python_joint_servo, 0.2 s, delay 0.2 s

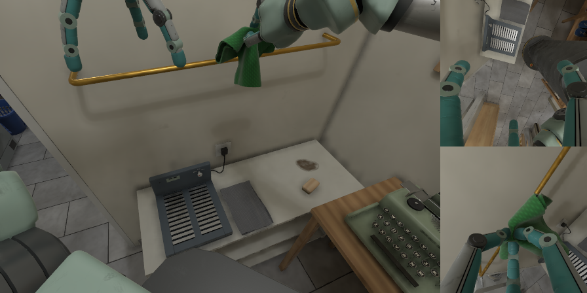R joints 110 8 -87 88 -131 56 37, 608 181 1372, 63 64 -44, -31 -32 -90, 7, tips 0 -12 147, 10 4 145, -10 5 145. L joints 147 52 -102 103 -109 149 -95, 344 296 1405, 0 0 -100, 0 -100 0, 142, tips 0 82 147, 71 -41 147, -71 -41 147. Torso joints 486. Head 25 45. Camera 100 37 1524, 64 29 -71, 42 -91 0
right.servo_j([1.922, 0.144, -1.522, 1.533, -2.284, 0.969, 0.651])
right.gripper.move(0.007)
right.move_thumb(0.000, -0.012, 0.147)
right.move_index(0.010, 0.004, 0.145)
right.move_middle(-0.010, 0.005, 0.145)
left.servo_j([2.557, 0.907, -1.785, 1.797, -1.902, 2.605, -1.658])
left.gripper.move(0.142)
left.move_thumb(0.000, 0.082, 0.147)
left.move_index(0.071, -0.041, 0.147)
left.move_middle(-0.071, -0.041, 0.147)
torso.move(0.486)
head.move(0.430, 0.784)

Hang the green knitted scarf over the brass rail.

right.servo_j([1.918, 0.132, -1.511, 1.537, -2.338, 0.961, 0.694])
right.gripper.move(0.027)
right.move_thumb(0.000, 0.016, 0.128)
right.move_index(-0.021, -0.012, 0.119)
right.move_middle(0.022, -0.012, 0.118)
left.servo_j([2.557, 0.906, -1.784, 1.796, -1.901, 2.605, -1.657])
